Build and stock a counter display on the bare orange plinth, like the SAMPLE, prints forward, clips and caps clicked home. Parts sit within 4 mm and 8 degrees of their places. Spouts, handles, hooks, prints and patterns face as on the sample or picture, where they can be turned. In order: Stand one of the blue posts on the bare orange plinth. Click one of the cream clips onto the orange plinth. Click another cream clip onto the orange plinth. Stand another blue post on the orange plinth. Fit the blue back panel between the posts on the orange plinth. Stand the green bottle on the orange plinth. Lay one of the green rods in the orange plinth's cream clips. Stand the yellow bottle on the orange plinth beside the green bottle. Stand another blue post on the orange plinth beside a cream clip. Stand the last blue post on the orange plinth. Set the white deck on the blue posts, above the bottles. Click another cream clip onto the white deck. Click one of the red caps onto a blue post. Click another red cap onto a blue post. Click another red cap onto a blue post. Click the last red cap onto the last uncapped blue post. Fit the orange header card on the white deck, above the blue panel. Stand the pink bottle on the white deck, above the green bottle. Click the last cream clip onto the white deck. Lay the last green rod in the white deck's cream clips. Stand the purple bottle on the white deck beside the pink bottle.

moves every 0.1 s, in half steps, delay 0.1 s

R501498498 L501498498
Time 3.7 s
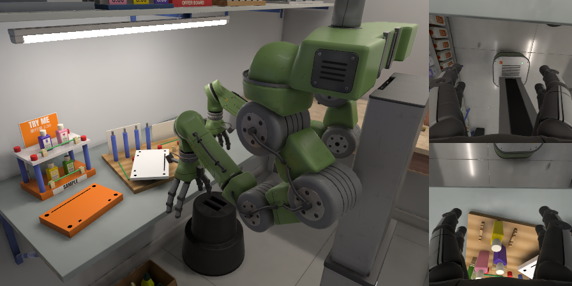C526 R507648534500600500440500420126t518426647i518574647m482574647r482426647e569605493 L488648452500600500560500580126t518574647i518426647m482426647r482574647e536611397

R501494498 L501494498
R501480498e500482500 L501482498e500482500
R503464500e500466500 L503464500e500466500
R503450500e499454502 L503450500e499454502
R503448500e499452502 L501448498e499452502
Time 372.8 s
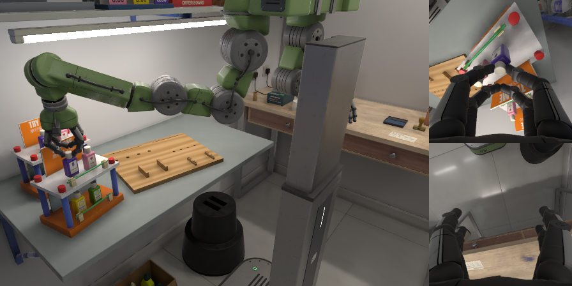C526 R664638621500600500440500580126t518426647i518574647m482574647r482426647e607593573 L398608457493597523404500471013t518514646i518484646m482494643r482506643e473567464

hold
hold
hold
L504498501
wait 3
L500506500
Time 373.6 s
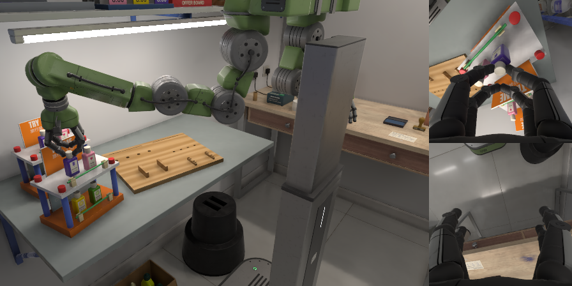C526 R664638621500600500440500580126t518426647i518574647m482574647r482426647e607593573 L398608457493597523404500471013t518514646i518484646m482494643r482506643e473567464

L498512499501500498500
L500516497
L501514498
L503510500
hold
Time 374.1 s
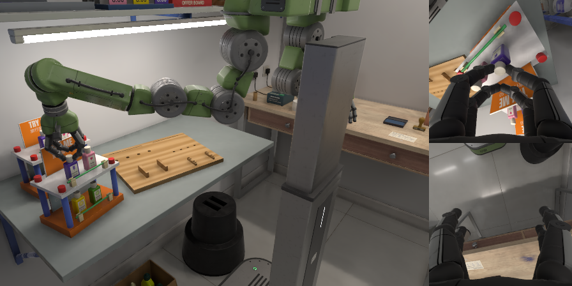C526 R664638621500600500440500580126t518426647i518574647m482574647r482426647e607593573 L398611457494597523404501471013t518513646i518484646m482494643r482506643e473569464

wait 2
Lt500489496i500518493m500509496r500491496
Lt500496499i500506498m500503499r500497499
Lt500501500i500499500m500499500r500501500
Lt500501500m500499500r500501500
Lt500502500i500498500m500498500r500502500
Lt500502500i500498500m500498500r500502500
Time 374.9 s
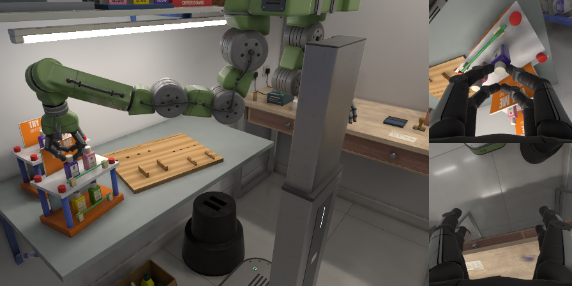C526 R664638621500600500440500580126t518426647i518574647m482574647r482426647e607593573 L398611457494597523404501471018t518516647i518482647m482492644r482507643e473569464

Lt500505500i500495500m500493501r500508501
Lm500490502r500510502
Li500498500m500490502r500510502
Lm500492502r500507502
Lr500505502
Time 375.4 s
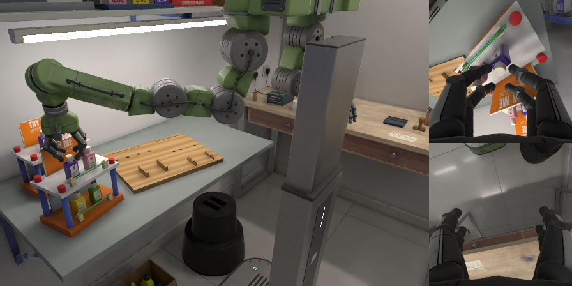C526 R664638621500600500440500580126t518426647i518574647m482574647r482426647e607593573 L398612457494597523404501471026t518521647i518478647m482482646r482518645e473569464

Lr500503501
hold
hold
L503478500t500505500i500495500m500494500r500505500
L503460500t500511500i500490500m500489500r500511500
L505456494t500516500i500485500m500484500r500516500
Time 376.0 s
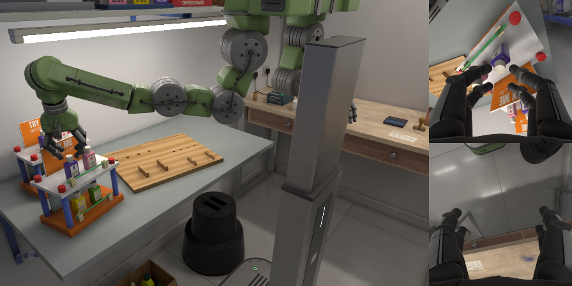C526 R664638621500600500440500580126t518426647i518574647m482574647r482426647e607593573 L398607457494597523404501471034t518525647i518475647m482475646r482525647e473566464

L510466487500498500500t500518500i500482500m500482500r500518500
L518482473500492500500e513484490
L528496456500488500500r500508500
L545504434502482497500
L559506419502478494500
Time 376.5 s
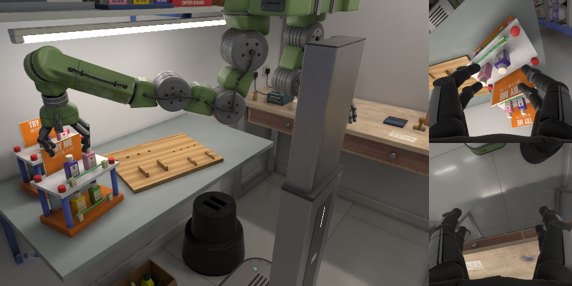C526 R664638621500600500440500580126t518426647i518574647m482574647r482426647e607593573 L403604448492597523407502462069t518543647i518457647m482458646r482542647e477564460

L568510414501482496500
L569512419501490496500e535512471
L556512437501496496500e523508477
L538510456501498496500e515500484
L521506479e508492493
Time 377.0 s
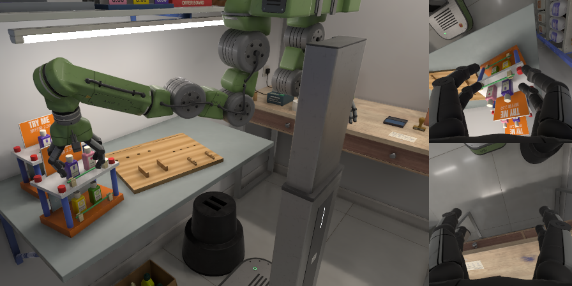C526 R664638621500600500440500580126t518426647i518574647m482574647r482426647e607593573 L419606429493597524412505454070t518543647i518457647m482458646r482543647e485565454

hold
hold
hold
hold
hold
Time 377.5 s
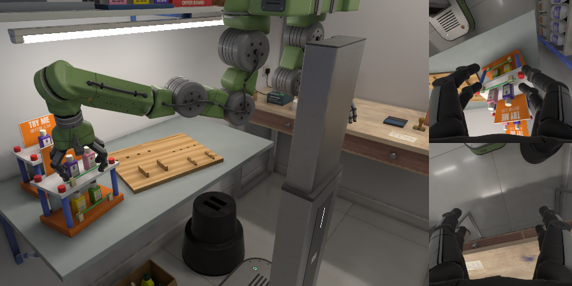C526 R664638621500600500440500580126t518426647i518574647m482574647r482426647e607593573 L419607429494597524412506454070t518543647i518457647m482458646r482543647e486565454

hold
hold
hold
hold
hold
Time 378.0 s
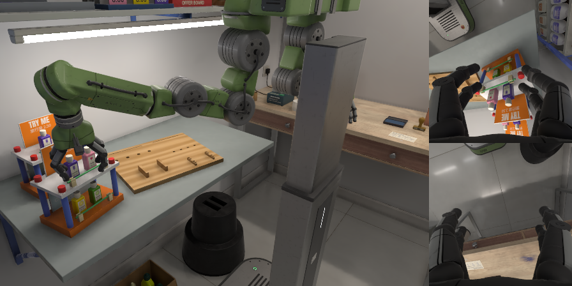C526 R664638621500600500440500580126t518426647i518574647m482574647r482426647e607593573 L419607428494597524412506454070t518543647i518457647m482458646r482543647e486565454

hold
hold
hold
hold
hold
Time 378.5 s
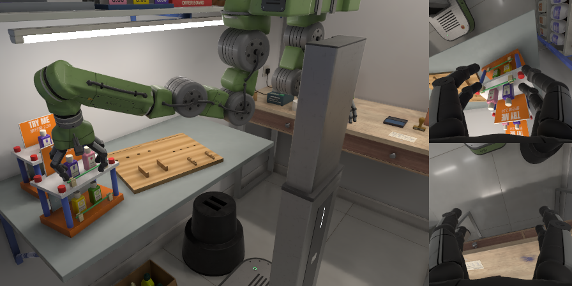C526 R664638621500600500440500580126t518426647i518574647m482574647r482426647e607593573 L419607429494597524412506454070t518543647i518457647m482458646r482543647e486565454

done
